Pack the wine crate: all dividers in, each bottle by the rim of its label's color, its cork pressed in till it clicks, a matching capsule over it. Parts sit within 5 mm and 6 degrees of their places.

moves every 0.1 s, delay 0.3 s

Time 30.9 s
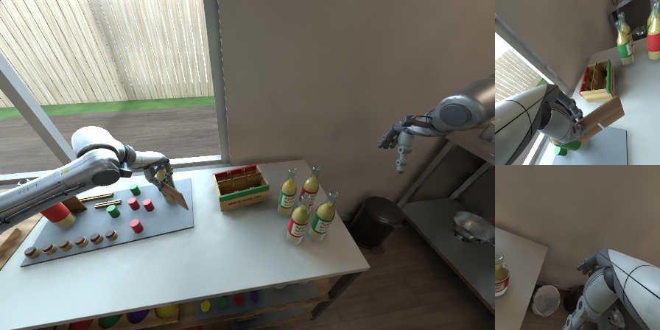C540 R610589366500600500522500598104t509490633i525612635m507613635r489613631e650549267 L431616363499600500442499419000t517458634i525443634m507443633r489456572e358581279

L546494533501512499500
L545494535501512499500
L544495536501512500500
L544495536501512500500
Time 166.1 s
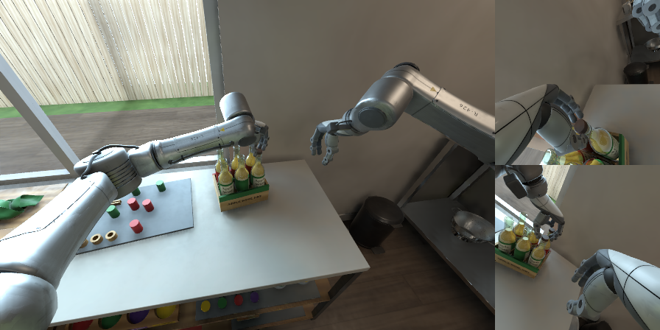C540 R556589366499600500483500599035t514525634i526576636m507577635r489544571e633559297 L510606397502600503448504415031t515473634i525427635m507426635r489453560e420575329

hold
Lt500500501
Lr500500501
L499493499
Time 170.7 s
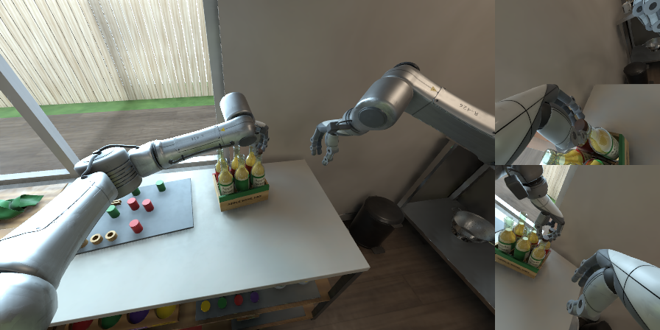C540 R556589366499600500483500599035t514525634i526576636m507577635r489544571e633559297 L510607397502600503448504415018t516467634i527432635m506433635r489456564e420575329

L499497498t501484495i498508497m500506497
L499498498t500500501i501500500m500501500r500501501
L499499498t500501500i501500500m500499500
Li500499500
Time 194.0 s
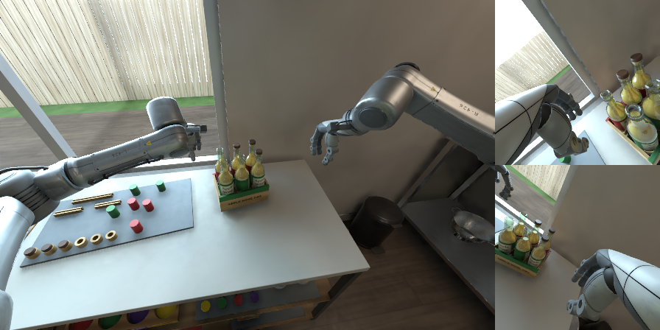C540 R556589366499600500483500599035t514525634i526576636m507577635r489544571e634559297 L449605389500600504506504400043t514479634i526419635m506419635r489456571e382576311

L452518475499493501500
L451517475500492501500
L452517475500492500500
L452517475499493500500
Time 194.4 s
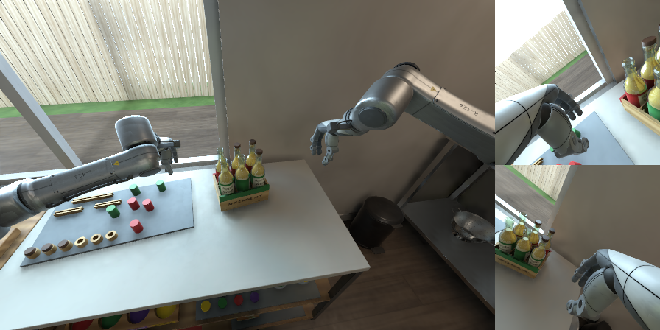C540 R556589366499600500483500599035t514525634i526576636m507577635r489544571e634559297 L429612379500600504517504402043t514479634i526419635m506419635r489456571e368577296

L452517476499493501500e479488463
L452517476500492501500e480484462
L451517475500492500500e483485462
L452517475500492500500e486485464
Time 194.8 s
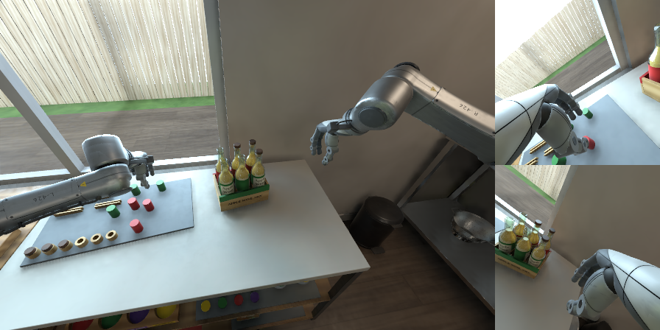C540 R556589366499600500483500599035t514525634i526576636m507577635r489544571e634559297 L412619370499600504526504404043t514479634i526419635m506419635r489456571e357575279

L452518475500492500500
L451517476500493500500
L452517476500493500500
L452517476500492501500
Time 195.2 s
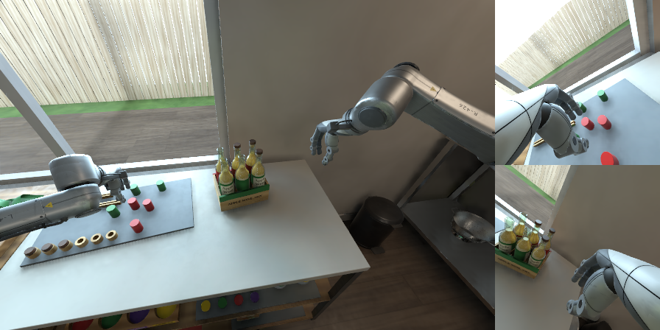C540 R556589366499600500483500599035t514525634i526576636m507577635r489544571e634559297 L392626361499600503537504407043t514479634i526420635m506419635r489456571e349568262

L452517475500492501500
L452517475500492500500
L452517475500493500500e498480483
L452517475500493500500
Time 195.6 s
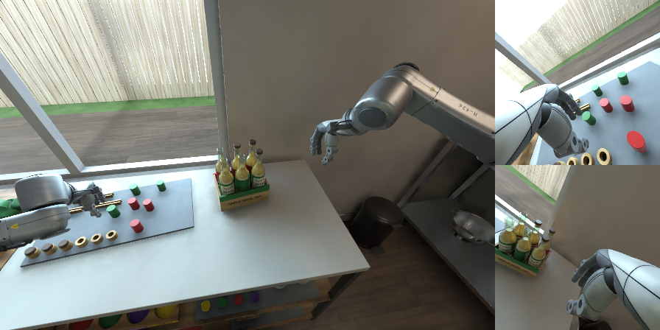C540 R556589366499600500483500599035t514525634i526576636m507577635r489544571e634559297 L369635350498600503548504412043t514479634i526419635m506419635r489456571e346560249

L453516476500492501500
L456519477500492501500
L462522480500493501500
L475523486
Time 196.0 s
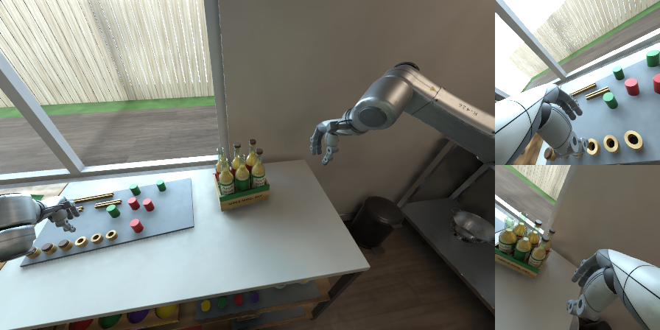C540 R556589366499600500483500599035t514525634i526576636m507577635r489544571e634559298 L349642340498600503556503417043t514479634i526419635m506419635r489456571e345551241

L489520493
L498511497
hold
L501498499
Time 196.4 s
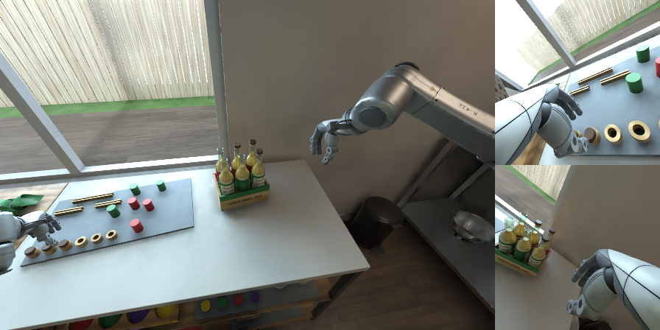C540 R556589366500600500483500599035t514525634i526576636m507577635r489544571e634559298 L336651334498600502562503422043t514479634i526419635m506419635r489456571e345553238

hold
hold
hold
L502498499
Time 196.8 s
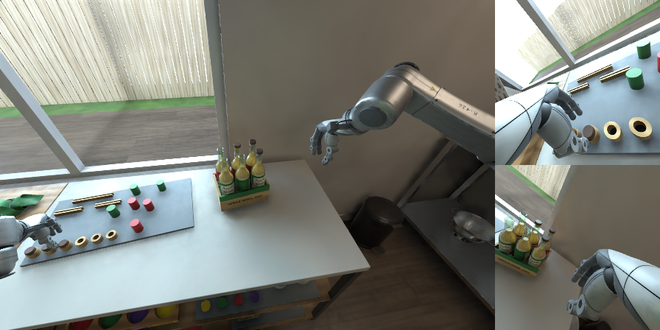C540 R556589366500600500483500599035t514525634i526576636m507577635r489544571e634559298 L335653334497600502562504422043t514479634i526419635m506419635r489456571e344556237

hold
L502498499
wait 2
L501507499t500497500i500503500m500502500
L501515499t501496500i500504500m500504500
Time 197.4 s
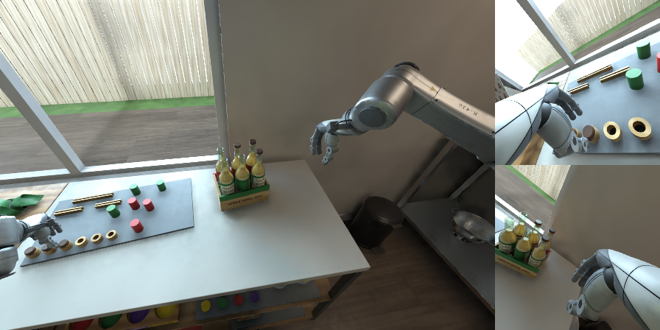C540 R556589366500600500483500599035t514525634i526576636m507577635r489544571e634559298 L335653334497600502562504422043t514479634i526419635m506419635r489456571e345556237

L501519499t501496500i500504500
L501516499t501496500i500504500m500504500
L501510498i500504500m500504500
Lt500497500i500504500
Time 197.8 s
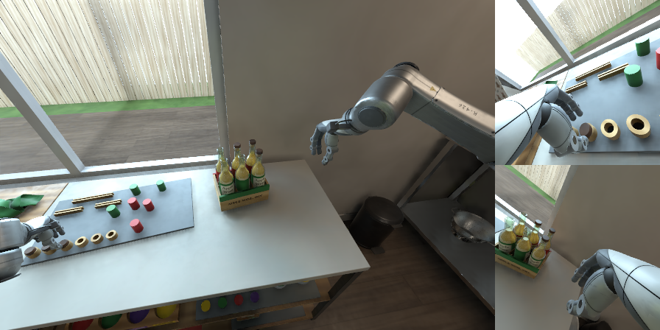C540 R556589366500600500483500599035t514525634i526576636m507577635r489544571e634559298 L335657334497600502562503422037t514476634i526423635m506422635r489456571e345559237

Lt500497500i500504500m501504500
Li500504500m501504500
L501499499t500497500i500504500
Lt500497500i500504500m500504500
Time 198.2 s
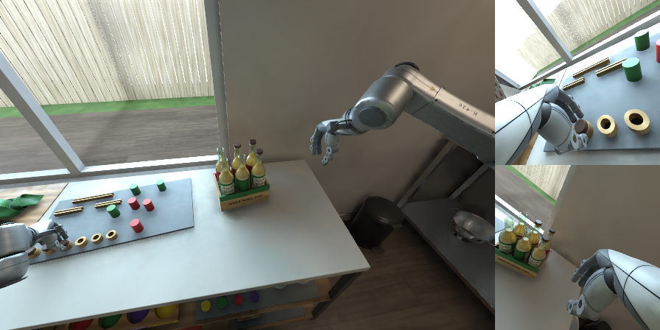C540 R556589366500600500483500599035t514525634i526576636m507577635r489544571e634559298 L336661333497600502562504422029t515472634i526427635m506427635r489456571e345565237

Lt500499500i500499500m500504500
Lt500501500i500499500m500501500
Lt501489497i499506498m499503498r500500499
Lt502479494i499511497m499507497r500500497
L501497499t501486496i499507498m499505498
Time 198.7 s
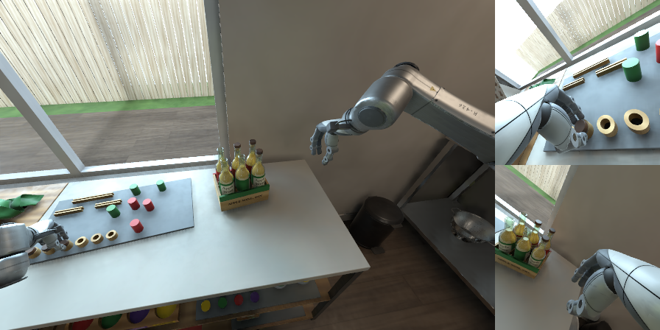C540 R556589366500600500483500599035t514525634i526576636m507577635r489544571e634559298 L336661334497600503562504422024t515470634i526431635m507431635r489456571e345565237

L501488499t501485496i499508498m500506498r500500497
L502478499t501483495i498510497m500508497r500500497
L507469501500503500500t501481494i498511497m500509497r500500497
L515464504500506500500t501479494i498513497r500500497
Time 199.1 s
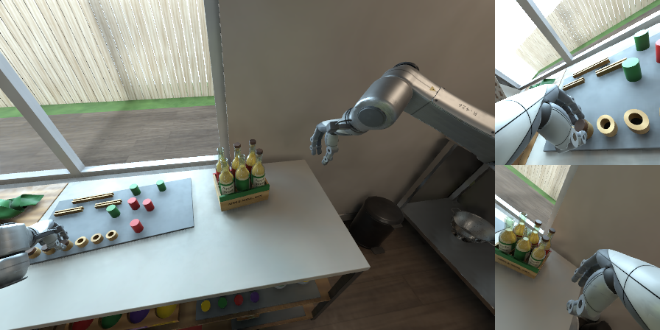C540 R556589366500600500483500599035t514525634i526576636m507577635r489544571e634559298 L336661333497600502562504422020t516468633i526431635m506432634r489456568e345565237

L530466510500509500500t502477492i498513496m500510496r500499497
L543473515500510500500t502475491i497515495m500511495r500499497
L550477518500510499500t502473490m500512495r500499497e501497514
L551478518500510499500t502471489i497516494m499513494
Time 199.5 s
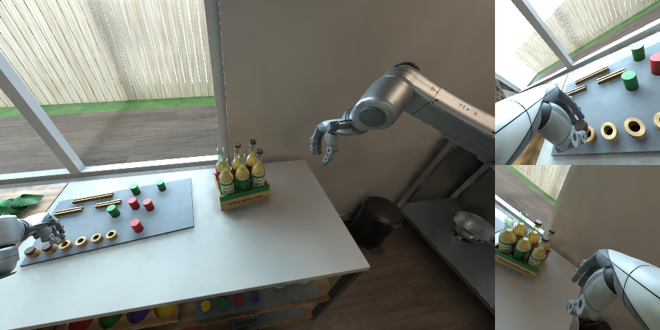C540 R557589366500600500483500599035t514525634i526576636m507577635r489544571e634559298 L338650335497600503559504420020t516468634i526432635m506433635r490456565e345554237

L551478518500510500500t502471489r499499499
L552479517500511500500t502472489r499498499
L552479517500511500500t502472489m500512495
L551479518500510499500t502472489
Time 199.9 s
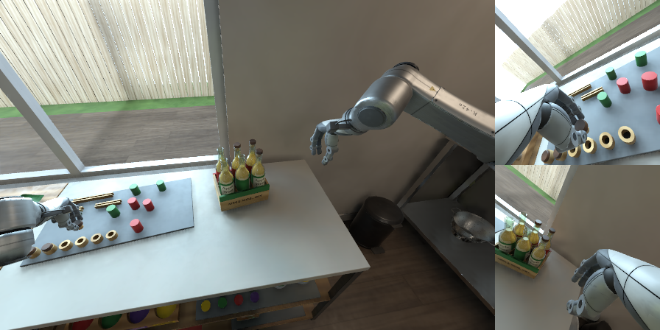C540 R556589366500600500483500599035t514525634i526576636m507577635r489544571e634559298 L357640342498600503547504412019t516467634i526432635m507433635r489455561e345550241

L551479518500510499500t502472489
L552479518500511499500t502472489
L552479518500511500500t502472489
L551479518500510500500t502472489
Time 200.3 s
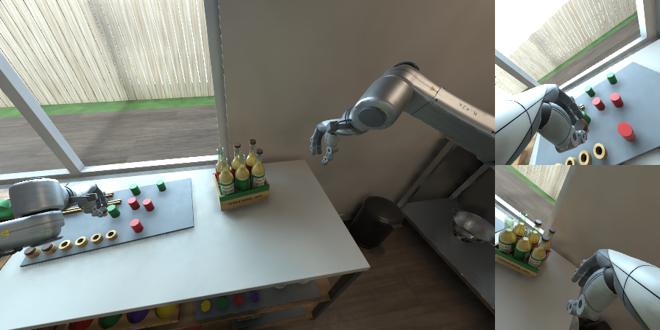C540 R556589366500600500483500599035t514525634i526576636m507577635r489544571e634559298 L378632349498600503534504406019t516467634i526432635m506433634r489453560e345557248

L551478518500510500500t501472489e512517538
L551479518500510500500t501472489e515515541
L552478518500510499500t501472489e518513543
L552479517500510499500t501472489
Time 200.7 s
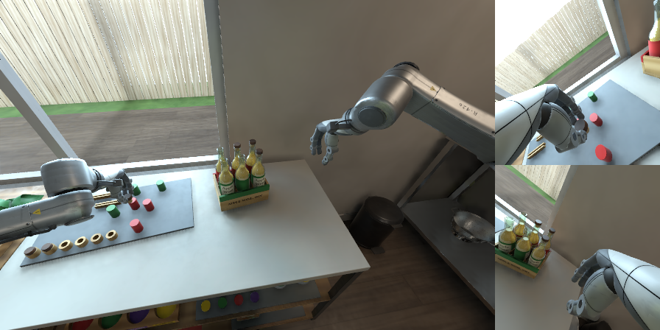C540 R556589366500600500483500599035t514525634i526576636m507577635r489544571e634559297 L399624357499600503520503402019t516467634i526432635m506433635r489453560e348565260

L551478517501511500500t501472489
L551479518501511500500t501472489
L550479518500510500500t501472489
L551479518500510499500t501472490
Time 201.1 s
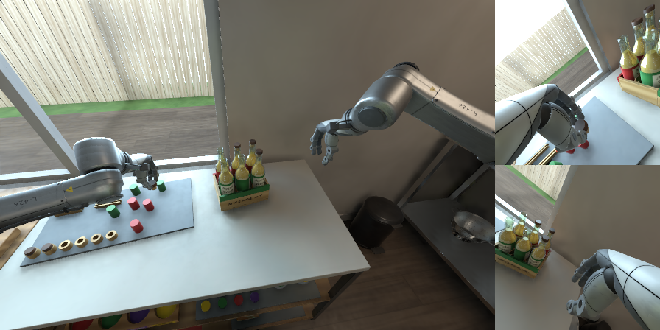C540 R556589366500600500483500599035t514525634i526576636m507577635r489544571e634559297 L420616365500600503505503400019t516467634i526432635m506433635r489453560e355571277

L551478517500510499500t501472490i497517494
L550479517501510500500t501472489
L551479517501510500500t501472489
L551478518501510499500t501472489e537493536
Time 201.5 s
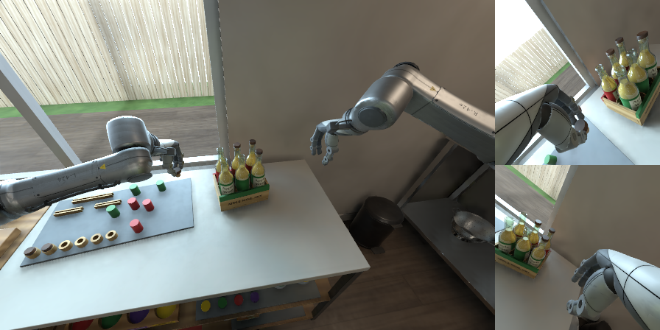C540 R556589366500600500483500599035t514525634i526576636m507577635r489544571e634559297 L441607373500600503490503401019t516467634i526432635m506433635r489453560e366574295

L550479518500510499500t501472489e538489534
L550479517501510499500t500472489
L551479517501511499500t500472489
L550482517501511500500t500472489
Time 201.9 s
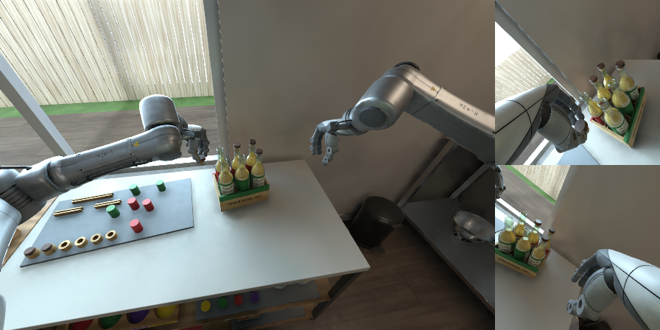C540 R556589366500600500483500599035t514525634i526576636m507577635r489544571e634559297 L459600379500600503478503403019t516467634i526432635m506433635r489453560e380572310

L545495516501509500500t500472489
L538510514501508499500t500472489
L523520508t500472489
L508520503t500472489
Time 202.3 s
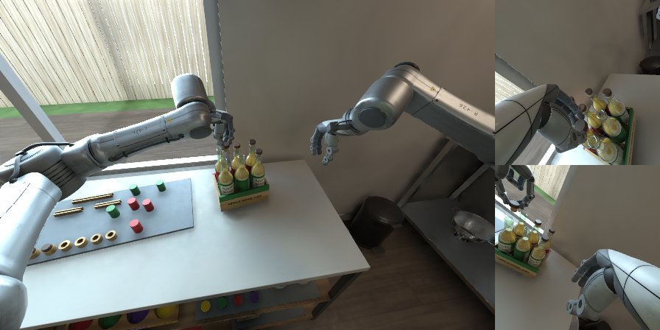C540 R556589366500600500483500599035t514525634i526576636m507577635r489544571e633559297 L483591388501600503462503408019t516467634i526432635m506433635r489453560e397567322

L500514499t500472489
Lt500472489
Lt500472490
Lt500472490
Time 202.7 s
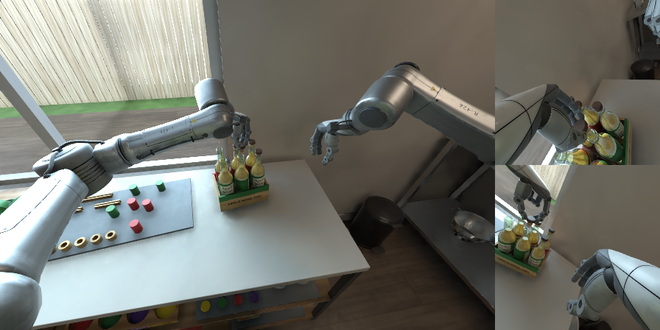C540 R556589366499600500483500599035t514525634i526576636m507577635r489544571e633559297 L494596392501600503455503411019t516467634i526432635m506433635r489453560e406570326

Lt500472489
Lt499472489
L497500499t499472489
Lt499472489
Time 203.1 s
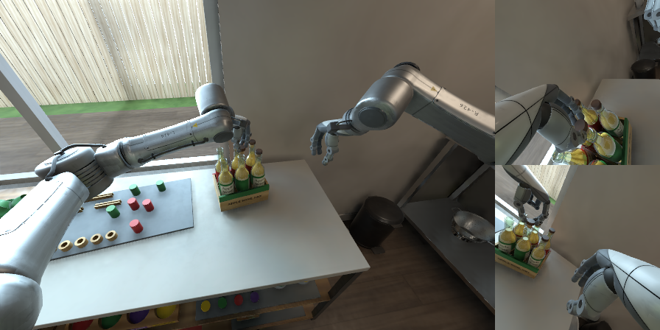C540 R556589366499600500483500599035t514525634i526576636m507577635r489544571e633559297 L494599392502600503455504411019t516467634i526432635m506433635r489453560e406572326

L497499499t499472489
Lt499472489
Lt499472490
Lt499472490
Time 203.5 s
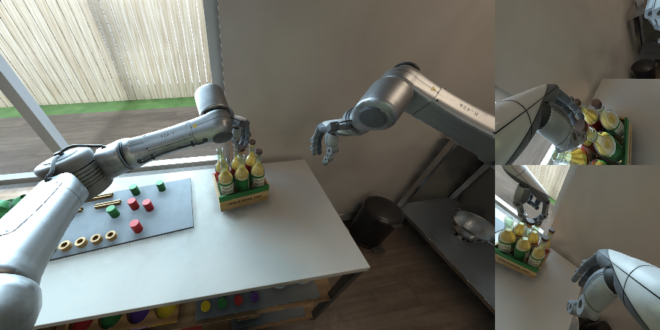C540 R556589366499600500483500599035t514525634i526576636m507577635r489544571e633559297 L494599392502600503455504411019t516467634i526432635m506433635r489453560e405572325

L499502498t499472489
L499506497t499472489
L499509497t499472489
L499509498t499472489
L499507499t499472489
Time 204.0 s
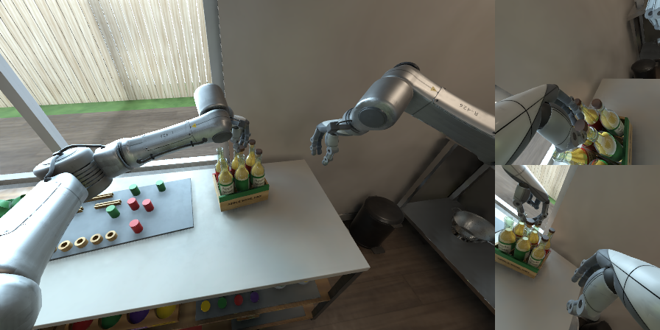C540 R556589366499600500483500599035t514525634i526576636m507577635r489544571e633559297 L493599392502600503455504411019t516467634i526432635m506433634r489453560e405572325

Lt499472489
Lt498472489
Lt498472489
Lt498472489
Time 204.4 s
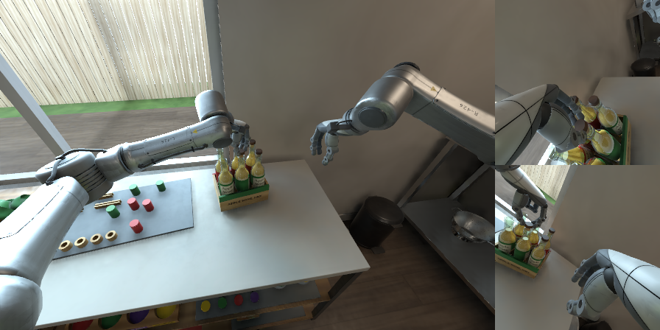C540 R556589366499600500483500599035t514525634i526576636m507577635r489544571e633559297 L493603392502600503455504411019t516467634i526432635m506433635r489453560e405574325

L499500499t499486496i498509497m500506498
L499503499t500499500i500501500m500501500
L499505499t500501500i500499500m500499500
L499506499
L499505498t500500499i500499500m500499500
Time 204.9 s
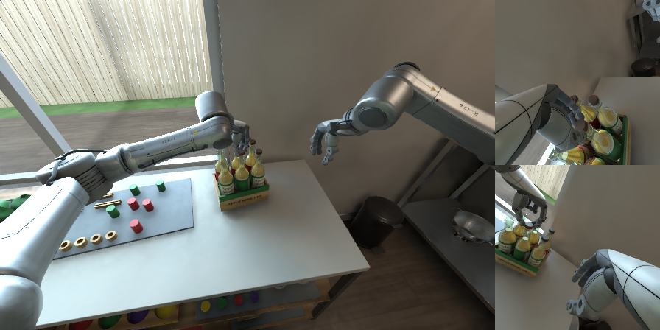C540 R556589366499600500483500599035t514525634i526576636m507577635r489544571e633559297 L493603392502600503455504411019t516468634i526432635m506433635r489453560e405575325

L499502498i500499500m500499500
Lt500503500i500496500m500496500
Lt499504500i500496500m500495500
Lt500503500m500497500r500501501
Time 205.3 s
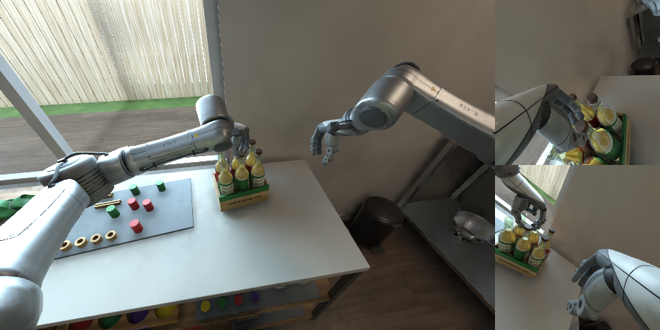C540 R556589366499600500483500599035t514525634i526576636m507577635r489544571e633559297 L493606392502600503455504411023t515470634i526430636m506431635r489453560e405576324

L499494499t500501500r500502505
L500485499r501503507e502488504
L500481499r501503507
L499485497m500499501r500501506
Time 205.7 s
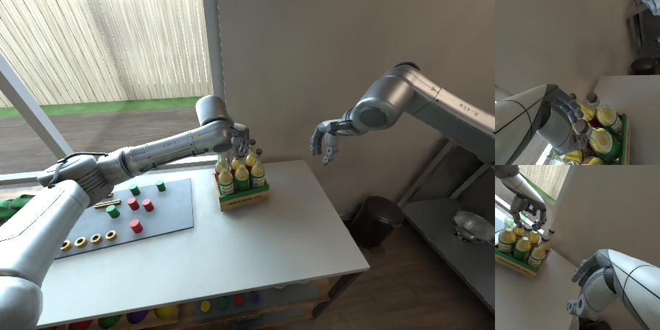C540 R556589366499600500483500599035t514525634i526576636m507577635r489544571e633559297 L493606392502600503455504411031t515473634i526426636m506426635r489453560e405576324

L496494492t500500501r500500504
L492498486
L491504485
L495509490
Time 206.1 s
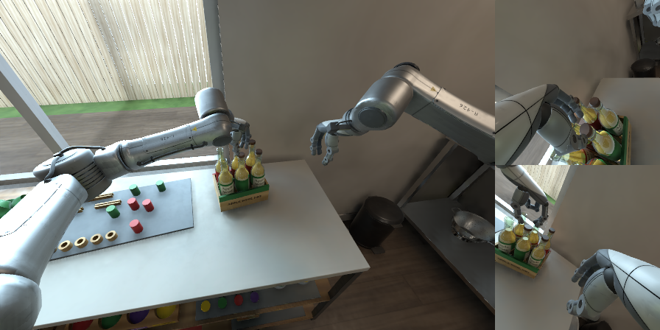C540 R556589366499600500483500599035t514525634i526576636m507577635r489544571e633559297 L494601392502600503455504411031t515473634i526426636m506426635r489457569e405572325

L498514496
L500517500
L499516500499500501500
Lm501499500
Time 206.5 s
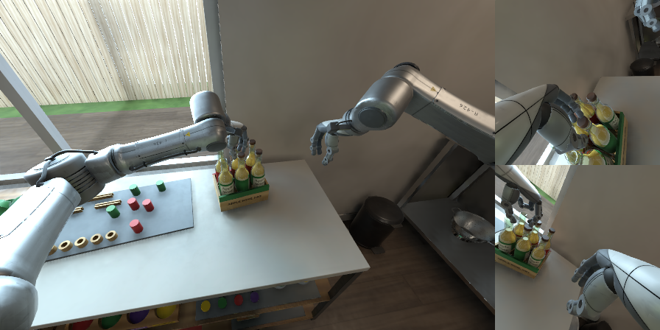C540 R556589366499600500483500599035t514525634i526576636m507577635r489544571e634559297 L491602387502600504455504411032t515473635i526426636m506425636r489456571e401574323

L498508499i499498501m501498501
L498497499
L499489501
L501486503i500499500
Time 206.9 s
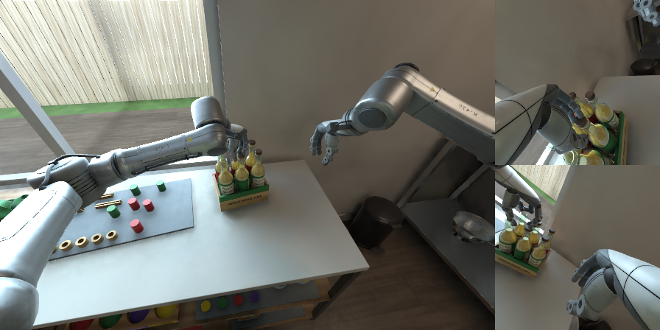C540 R556589366499600500483500599035t514525634i526576636m507577635r489544571e633559298 L491604388503600505455506411030t515473635i526427635m506427635r489456571e401576324

L504488505
L506495509i501501500
L505503510
L502510506
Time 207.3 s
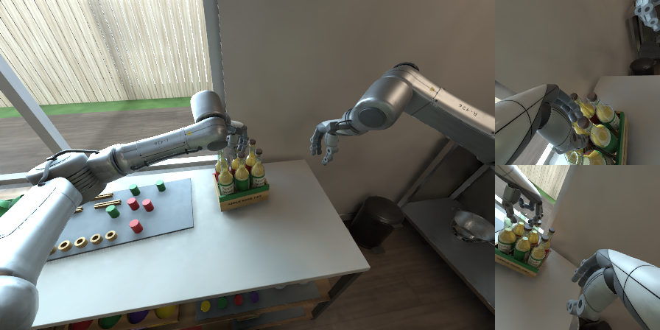C540 R556589366499600500483500599035t514525634i526576636m507577635r489544571e633559296 L492601388502600503455503411032t515473635i525425636m507425636r489456571e402573323

L499514502
L499515499
L499511498
hold
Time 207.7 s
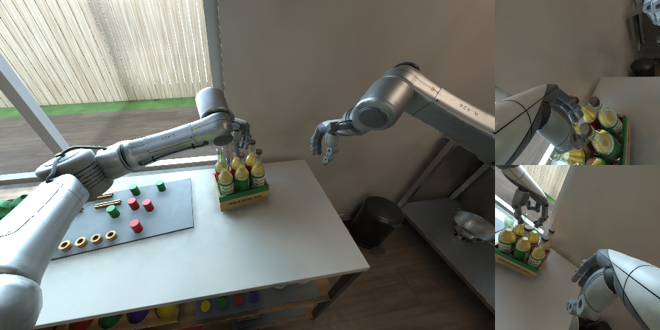C540 R556589366499600500483500599035t514525634i526576636m507577635r489544571e633559297 L494602392501600503455503411032t515473635i526426636m507425636r489456571e405573325

hold
hold
hold
Lt501497500i500503500m500503500
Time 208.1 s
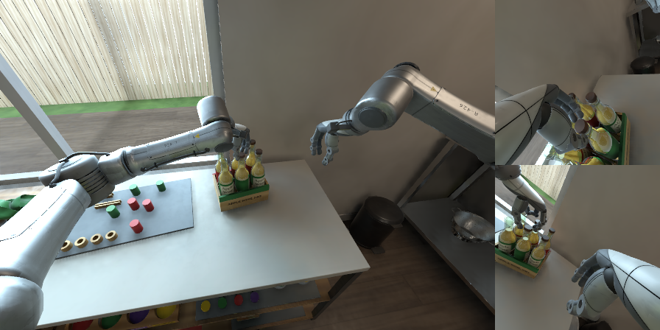C540 R556589366499600500483500599035t514525634i526576636m507577635r489544571e634559297 L494607392501600503455503411032t515473635i526426636m507425636r489456571e406576324

Lt501494500i500507500m500506500
Lt501494500
Lt500498500i500507500m500506500
Lt500500499i499502499m500506499
Lt501487496i498507497m499506497r500500499
L499500498t503474492i498511496m499509496r500500497
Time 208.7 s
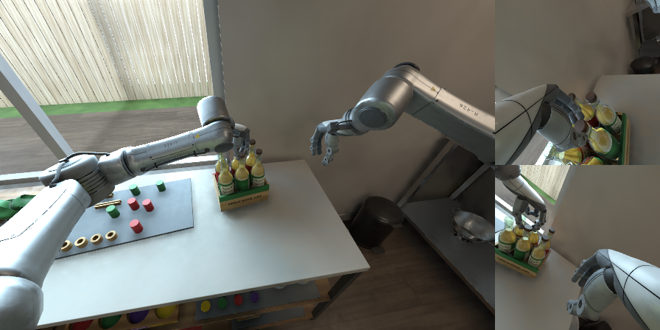C540 R556589366499600500483500599035t514525634i526576636m507577635r489544571e633559297 L494607392501600503455503411023t515470635i526431636m507430636r489456571e405576324

Lt503469490i498514496m499510495
Lt503472490m500511495r500500497
Lt503473490i497515495r500500497
Lt503472489i497516494m499512494r500500497
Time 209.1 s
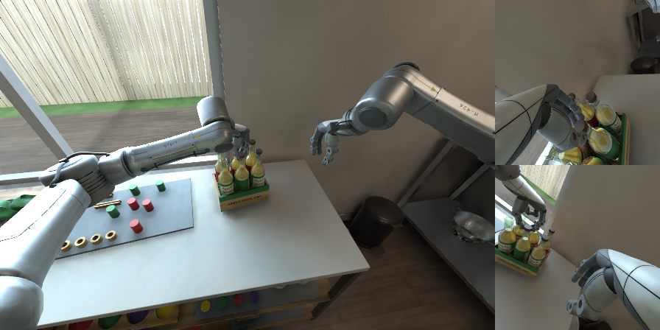C540 R556589366499600500483500599035t514525634i526576636m507577635r489544571e633559297 L494607392501600503455503411020t515469634i526433635m507433635r489456570e405576324

L499498499t502473490r500500497
L499496499t502472490r500499497
Lt502472489r500499497
Lt503469488i497517494m500512495r500499497
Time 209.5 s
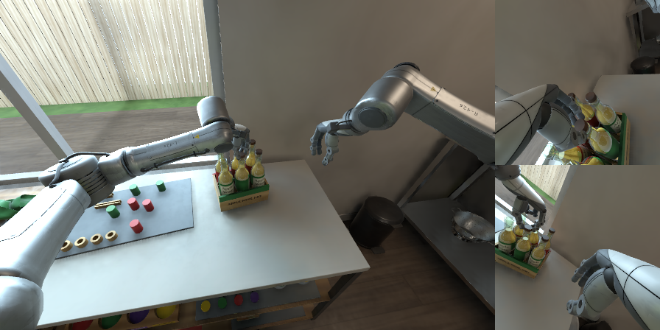C540 R556589366499600500483500599035t514525634i526576636m507577635r489544571e633559297 L494607392501600503455503411019t516468634i526432636m506433635r489456565e405576324

Lt503469488r500499498
Lt503469488
Lt502476492i497513496m500509496
L500498499t500492498i499505499m500503499
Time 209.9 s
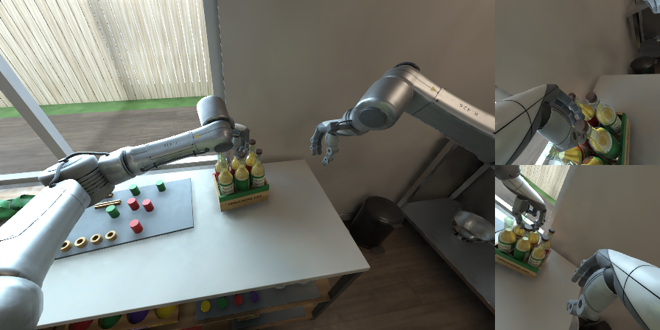C540 R556589366499600500483500599035t514525634i526576636m507577635r489544571e633559297 L494607392501600503455503411019t516467634i527432636m506433635r489455561e405576324

L500499498t500501500i500499500m500499500
L499499498
Li500499500
L499500499t500500499i500499500m500499500
Lt500502500i500497500m500497500
Lt499506499i499493499m500492499r500501503
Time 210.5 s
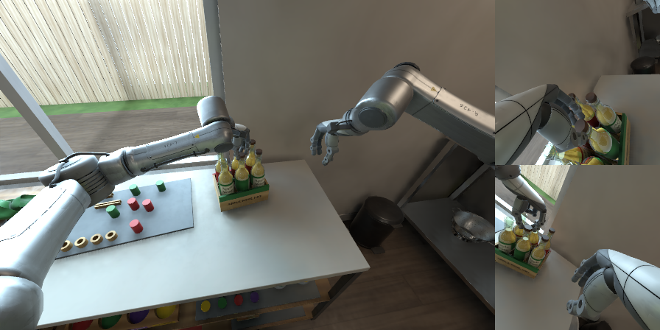C540 R556589366499600500483500599035t514525634i526576636m507577635r489544571e633559297 L494607392501600503455503411023t515470634i527431636m506432635r489455561e405576324

Lt499506500m501493500r500501506
Lt500503500i499497499m501496500r500502507
Lr500501506
Lt500499500r500501504
L500499498t500499500r500500503
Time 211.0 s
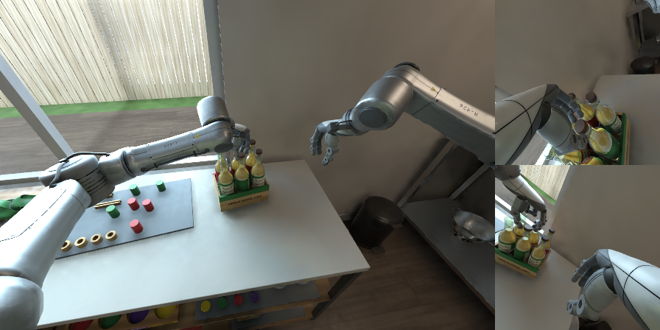C540 R556589366499600500483500599035t514525634i526576636m507577635r489544571e633559297 L494607392501600503455503411034t514475634i526425635m506425635r489456564e405576324

hold
hold
L499490499t499504500i500496500m500496500
L497479499500499500500
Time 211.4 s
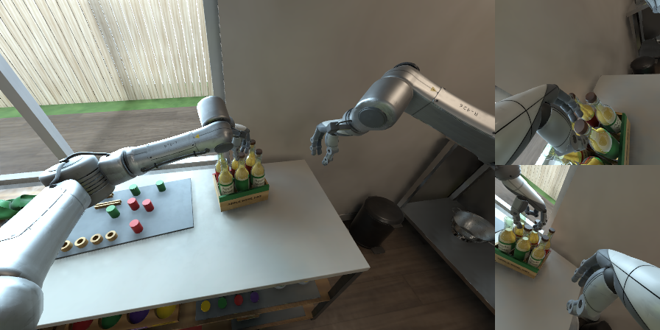C540 R556589366499600500483500599035t514525634i526576636m507577635r489544571e633559297 L494607392501600503455503411035t514475634i526424635m507424635r489457570e406576324

L490467496501495500500e495481503
L481465492500490500500e489480500
L466478486500488500500e477489492
L454497482500488500500
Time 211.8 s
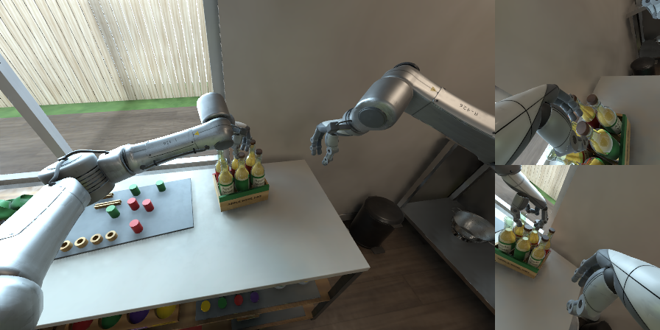C540 R556589366499600500483500599035t514525634i526576636m507577635r489544571e633559297 L494603392501600503456503410040t514477634i526421635m507421635r489457571e406574325

L447511480500489500500
L446515481499490500500
L447517481499491500500
L448517480499491501500
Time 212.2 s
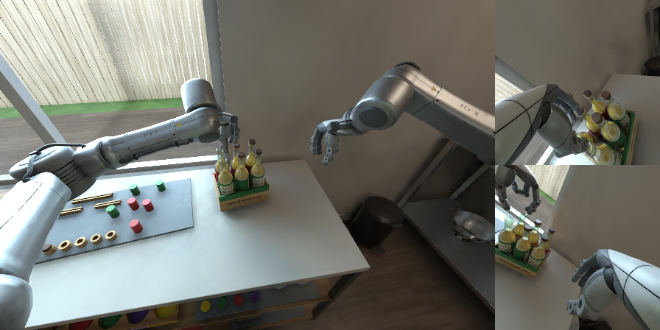C540 R556589366499600500483500599035t514525634i526576636m507577635r489544571e633559297 L482594387501600504470504405042t514478634i526420635m507420635r489457571e396570322

L448517480499490501500
L449517480499490501500e466503466
L448517480499490500500e467500464
L449517480500490500500e469498463
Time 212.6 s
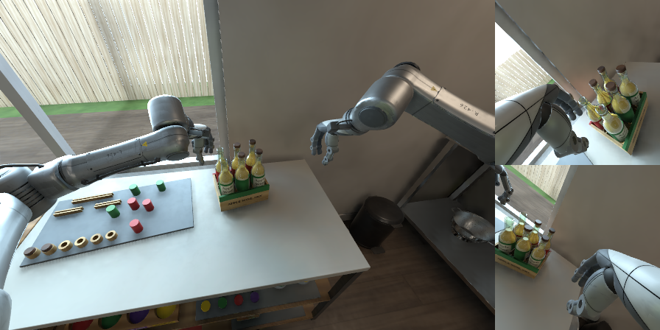C540 R556589366499600500483500599035t514525634i526576636m507577635r489544571e634559297 L461601380501600504483504402042t514478634i526420635m507420635r489457571e380574309

L449517480500490500500
L449517481500490501500
L449516481499490501500
L449516481499490500500
